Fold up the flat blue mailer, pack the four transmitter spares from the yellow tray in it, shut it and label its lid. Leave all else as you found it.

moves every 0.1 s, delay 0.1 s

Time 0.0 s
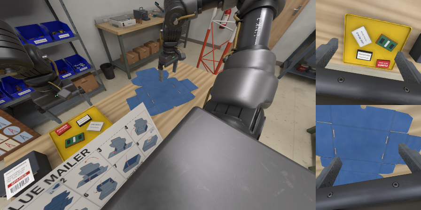C549 R515589380500600500432500427110e569500355 L416589315500600500432500427110e420493252 E453549

hold
L498491496500489500500
L495478491500472500500
L492468487500458500500
L491466485500454500500
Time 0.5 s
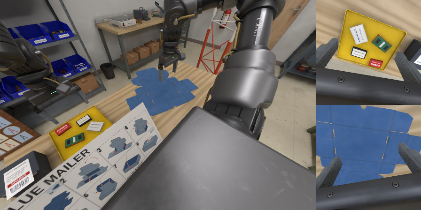C550 R515590380500600500432500427110e569500355 L415584313500600500450500413110e419491250 E453549

L491469484500453500500
L491472483500453500500
L491477483500452500500
L491481482500452500500
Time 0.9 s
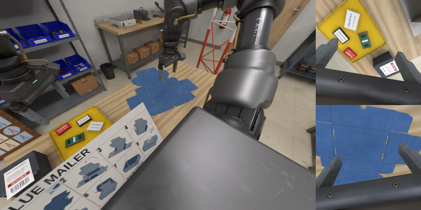C549 R515589380500600500432500427110e569500356 L412573307500600500510500400110e415486242 E453549

L491486481499452500500
L491488481499453500496
L492490481500453500500
L492490480500453500493
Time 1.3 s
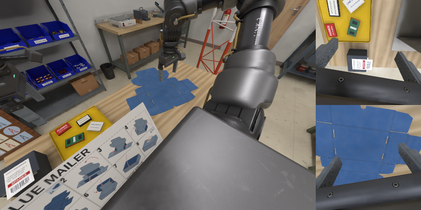C549 R515589380500600500432500427110e569501356 L408567300500600500567500426107e410484236 E453549

L492491479500453500500
L491491478500453500496
L492492478500453500500
L492493477500453500496
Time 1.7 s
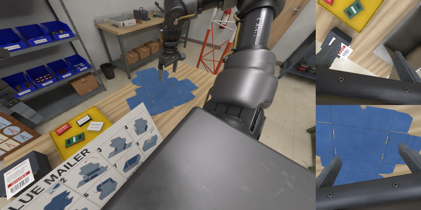C549 R515589380500600500432500427110e569501356 L405564292500600500598500479099e402484229 E453549

L492495477500453500500e486500480
L492495476500453500495e492495477
L492496475500453499500e492495477
L493497474500453499500e489499477
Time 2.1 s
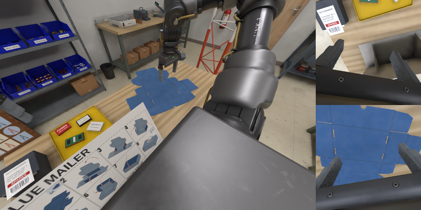C549 R515589380500600500432500427110e569500355 L402561283500600501591500541090e397484220 E453549

L494499480499464500500e489502484
L496500489499481500500
hold
hold
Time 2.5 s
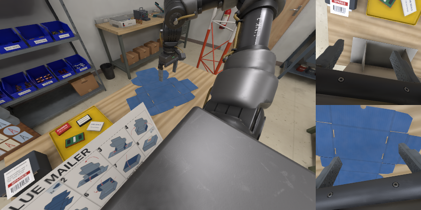C549 R515589380500600500432500427110e570500356 L400561277500600500568500574090e393484214 E453549

L501500501500500500500
hold
hold
hold
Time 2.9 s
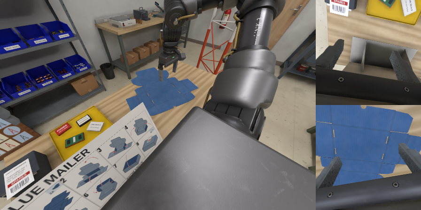C549 R515589380500600500432500427110e569501356 L400561277500600500568500574090e393484214 E453549

hold
R502499500
R504498501500500501500
R507498501500501502500
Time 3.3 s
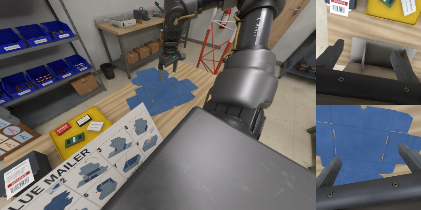C549 R516589380500600500432500427110e569500355 L400561277500600500568500574090e393484214 E453549

R509498502500501502500
R510498502499501503500e514502495
R511497502499501503500e516502494
R513497501499501504500e520505493
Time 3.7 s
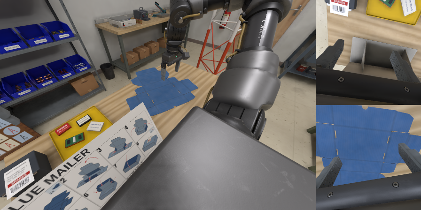C549 R519588381496600499431497427110e574502354 L400561277500600500568500574090e393484214 E453549

R514498501499501505500e523508494
R515500500498501506500e525510493
R515500500498500506500e525512493
R514502499498500507500e526515493
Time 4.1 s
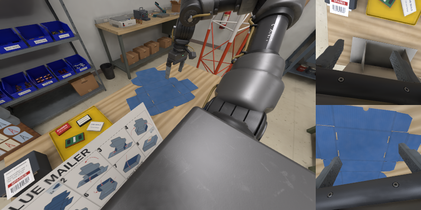C549 R524588381489599497431491428110e583504352 L400561277500600500568500574090e393484214 E453549

R512503498497499507500
R511505496497499508500
R509507495497498509500e526524494
R506508494497497510500
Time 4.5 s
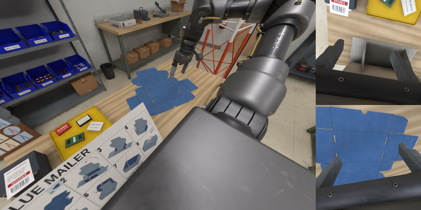C549 R529589380479598494433481428110e593511349 L400561277500600500568500574090e393484214 E453549

R502510493496496511500
R497511491496494512500
R492512490496493512500e517536501
R488511489496491512500e511536504
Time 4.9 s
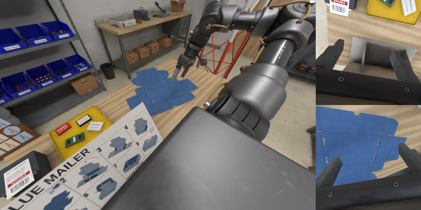C549 R529593378465593487442468425110e602522348 L400561277500600500568500574090e393484214 E453549

R483511488496490513500e507538506
R478510487497488513500e503538508
R473509486498487513500e499536510
R469507484498485513500e492537514
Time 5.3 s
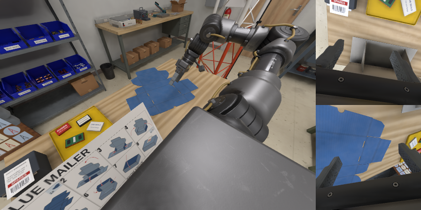C549 R522597373453585478459456420110e605537350 L400561277500600500568500574090e393484214 E453549

R465503483499483514500e486535516
R462500483500482514500
R460497482501481513500
R459494480502480512500e473521520
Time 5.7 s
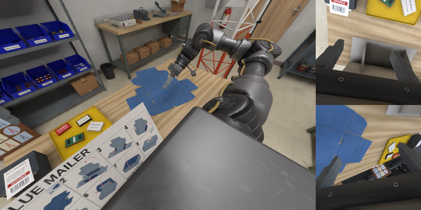C549 R509598367444576465486450414110e601550355 L400561277500600500568500574090e393484214 E453549

R459491479503480511500e470514521
R459488478505479510500e466506522 L500500499
R462488477506479509500e465503521
R464487477506479507500e462495520
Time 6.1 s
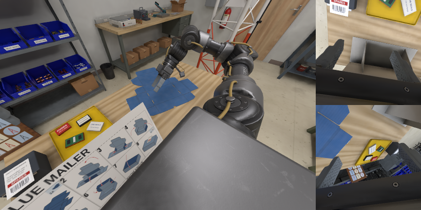C549 R493595359446570453517455412110e589556363 L400561277500600500568500574090e393484214 E453549

R467489477507480505500e462489518
R470489478508480503500e460482517
R474491478509481501500e460479514
R478492480510482499500e460473511
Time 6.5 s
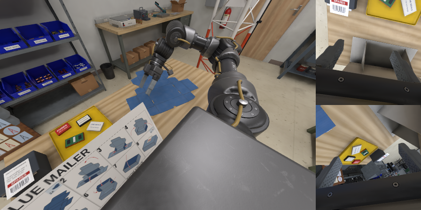C549 R481591350455572447543465417110e574553370 L400561277500600500568500574090e393484214 E453549

R482493483511484498500e465469508
R486493487512485497500e466464504
R490492490512486496500e469462501
R494492493513487495500e472460498
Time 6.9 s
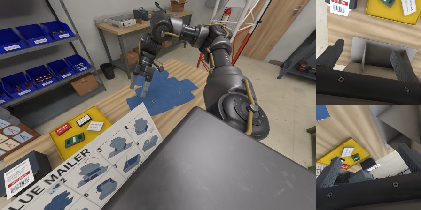C549 R474588344469580449560475424110e560542374 L400561277500600500568500574090e393484214 E453549

R497492497514489495500e476458494
R499491501514491495500e480457491
R502490504514492495500e482457488
R504489507513493494500e486459487
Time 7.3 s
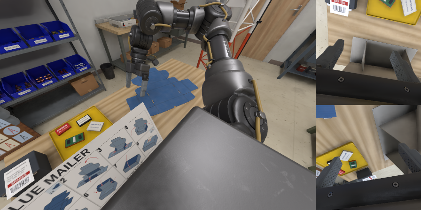C549 R473585344481590461569484429110e551526372 L400561277500600500568500574090e393484214 E453549

R506489509513494494500e488460485
R507488510513496495500e490462483
R508487511513497495500e493464482
R509487512512498495500e495467482
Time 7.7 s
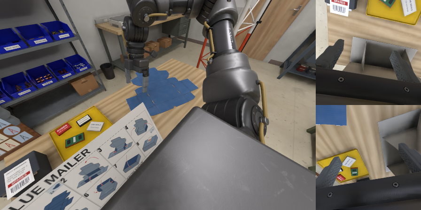C549 R476581347490597476573491432110e546511367 L400561277500600500568500574090e393484214 E453549

R509487512511498495500e496470482
R509488511509499496500e498473482
R509488511508499496500e499476483
R509488510508500497500e500479485
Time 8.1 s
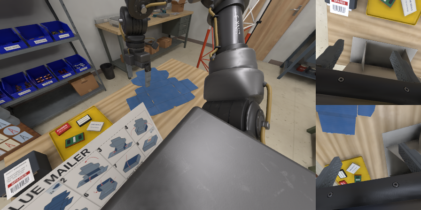C549 R479576352496599489574496433110e545499360 L400561277500600500568500574090e393484214 E453549

R508489509507500497500e500483487
R507491507506500498500e501486489
R505493505504500498500e501489490
R504495504503500499500e501492493
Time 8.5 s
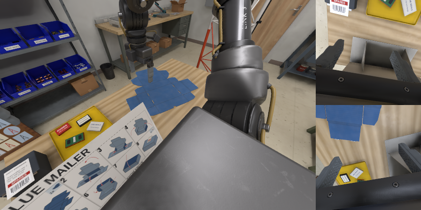C549 R482572355499600498574499433110e545492355 L400561277500600500568500574090e393484214 E453549

hold
R501499501
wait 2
B500500499
B499500495
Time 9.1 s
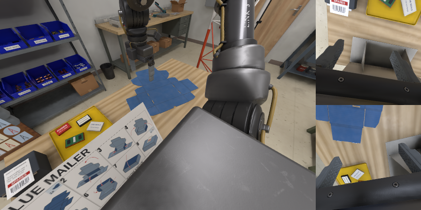C549 R483571356500600500574500433110e545490353 L400561277500600500568500574090e393484214 E453549

B498500488
B497500480
R502500500500501500500 B497500473
R502500501 L501499501 B496500466
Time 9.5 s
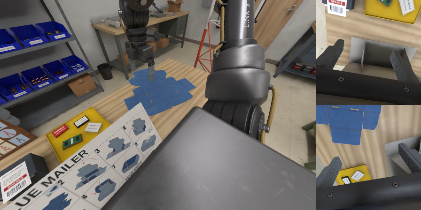C549 R483571356500600500574500433110e545490353 L400561277500600500568500574090e393484214 E453549

B494500459
L501500501 B493500452
R502499499 B492500446
B492500441
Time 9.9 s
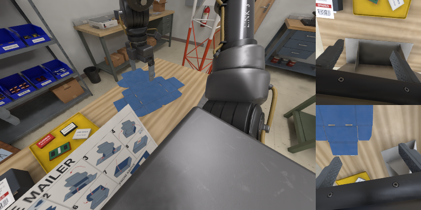C549 R483571356500600500573500432110e546490353 L400561277500600500568500574090e393484214 E453549

B491501436
R500500500 B490501430
B490501427
L501499500 B489501423
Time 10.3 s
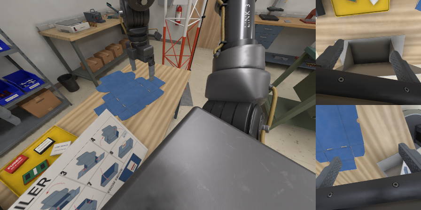C549 R483571356500600500573500432110e546490353 L400561277500600500568500574090e393484214 E453549

B489501420
B488501417
B488501413
R501499500 B488501412
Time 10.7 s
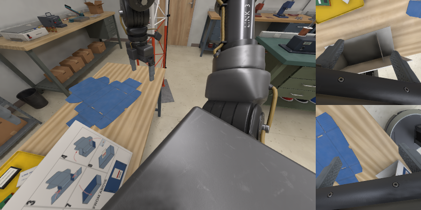C549 R483571356500600500573500432110e546490353 L400561278500600500568500574090e393484214 E453549

B488501412
B488501412
B488501413
R500500499 B488501413
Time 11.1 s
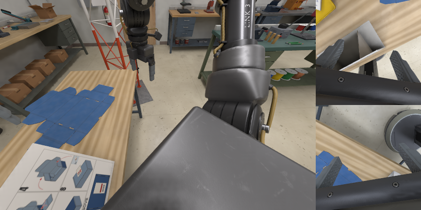C550 R483571356500600499573500432110e546490353 L400561277500600500568500574090e393484214 E453549

B488501414
B488501417
B489501420
B489501423
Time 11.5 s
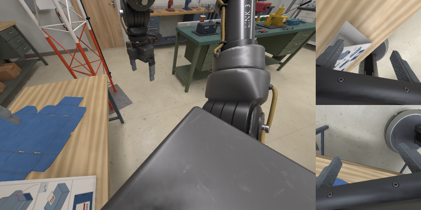C550 R483571356500600499573500432110e546490353 L400561277500600500568500574090e393484214 E453549

B490501428
B490501432
R499499499 B491501437
B492501442
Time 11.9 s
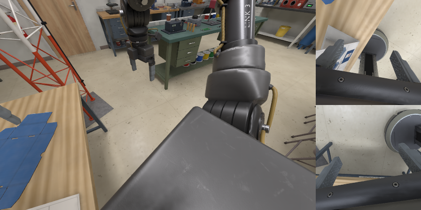C549 R483571356500600500573500432110e546490353 L400561278500600500568500574090e393484214 E453549

B493501448
R499500499 L499500499 B494501455
B495501461
B496501468
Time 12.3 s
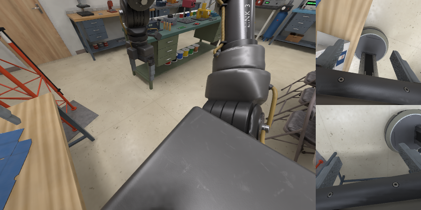C549 R483571356500600500573500432110e545490353 L400561277500600500568500574090e393484214 E453549

L499500499 B496500475
R499500500 B497500482
B498500489
R498500499 L499500499 B501500495
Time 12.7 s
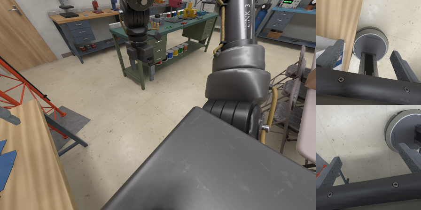C549 R483571356500600500573500432110e545490353 L400561277500600500568500574090e393484214 E453549

B507500499
B516500500
B527500499
L498502502 B537500498
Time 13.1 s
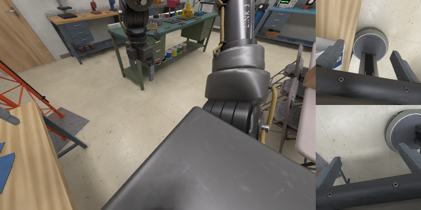C549 R482571356500600500573500432110e544490354 L400561277500600500568500574090e392484215 E453549

B546500498
R499501502 B554500498
B560500498
B564500498
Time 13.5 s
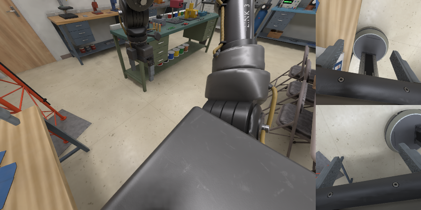C549 R483571356500600500573500432110e545490353 L400561277500600500568500574090e392484214 E453549

B569500499
B570500499
B572500499
B570500499
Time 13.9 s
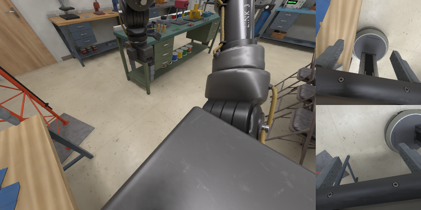C549 R483571356500600500573500432110e545490353 L400561277500600500568500574090e393484214 E453549

B567500500
B562500500
B557500500
B550500499
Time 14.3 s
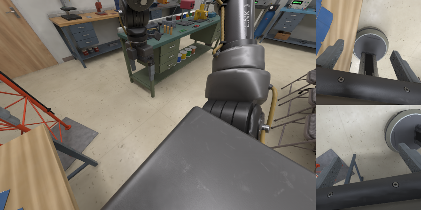C550 R483571356500600499573500432110e545490353 L400561277500600500568500574090e393484214 E453549

B541500500
B532500500
B522500500
B512500500
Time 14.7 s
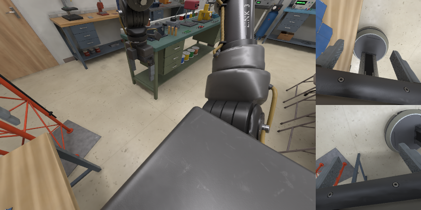C550 R483571356500600499573499432110e546490352 L400561277500600500568500574090e394484213 E453549

B504500503
B501500510
B501500520
R498500499 L498500499 B502500529
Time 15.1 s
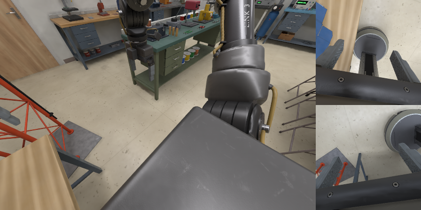C549 R483571356500600500573500432110e545490353 L400561277500600500568500574090e393484214 E453549

B503500537
B504500545
R499499500500499500500 L500500499 B504500553
B505500559
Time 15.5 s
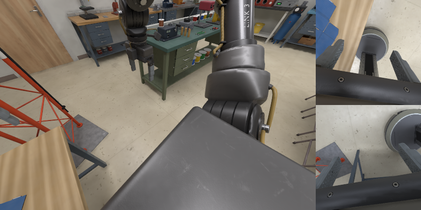C550 R483571356500600500573500432110e545490353 L400561277500600500568500574090e393484213 E453549

L500500498 B506500566
R499500499 B506500571
B507501577
B507501580
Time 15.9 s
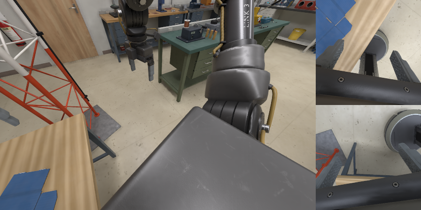C550 R482571356500600499574500433110e545490353 L400561277500600500568500574090e393484213 E453549

B507501582
B507501586
B508501585
B508501586
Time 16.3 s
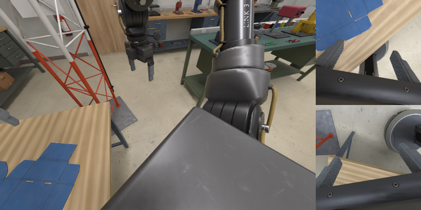C549 R482571356500600499574500433110e545490353 L400561277500600500568500574090e393484213 E453549

B508501584
B507501582
B507501579
B506501576
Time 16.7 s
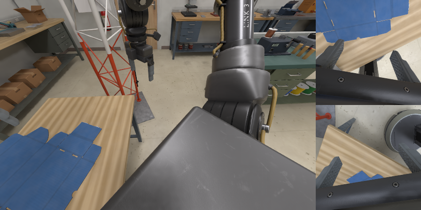C550 R482571356500600499574500433110e545490353 L400561277500600500568500574090e393484213 E453549

B506501571
B506501564
B505501557
B504501549
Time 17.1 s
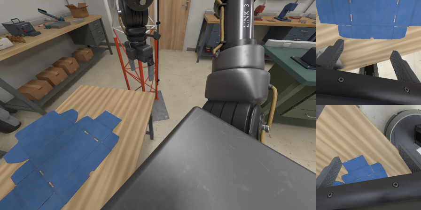C549 R482571356500600500574500433110e545490353 L400561277500600500568500574090e393484214 E453549

B503500542
R502500500 L501499500 B503500534
B502500525
L501500501 B501500516
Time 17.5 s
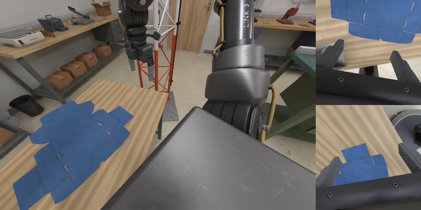C549 R482571356500600500574500433110e545490353 L400561277500600500568500574090e393484214 E453549

R502500501 L502500502
hold
hold
hold
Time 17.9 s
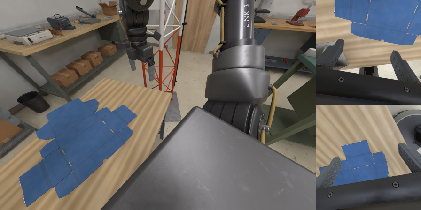C549 R483571356500600500574500433110e545490353 L400561277500600500568500574090e393484214 E453549

hold
L499500499
hold
hold
